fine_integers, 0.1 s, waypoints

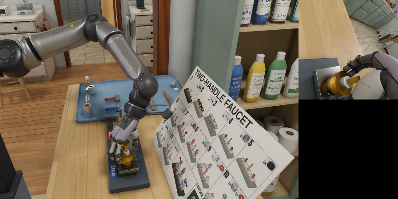R -197 -479 960, 1 -1 -100, -56 83 -1, 47, tips 12 10 104, 20 69 105, 5 69 105, -9 34 55. Base. Camera -715 -450 1438, 85 -16 -50, -19 -98 -1
-19676,-47937,95987,-9259,29973,-149,4662,1228,960,10440,1967,6881,10531,506,6883,10512,-864,3389,5482,0,0,0

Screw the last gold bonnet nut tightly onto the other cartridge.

-19602,-47952,96006,-17459,26139,-41,4656,1236,911,10439,1971,6901,10528,504,6971,10508,-867,3395,5509,-1,43,1
